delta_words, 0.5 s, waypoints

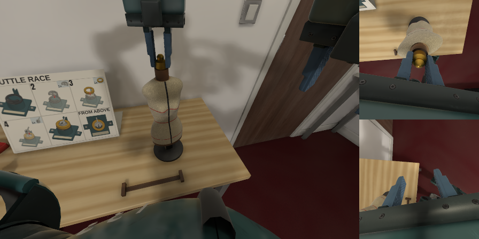R 215 95 158, 36 91 21, 50 0 -86, 57. L -46 116 334, -1 100 1, 100 1 -9, 25. Base. Head 11 43. Camera 485, 0 68 73, 100 0 0

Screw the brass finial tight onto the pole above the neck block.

R down 1 L near 2 tipnear 1 cw 60 tipleft 1 close 25 B500500500 E496500
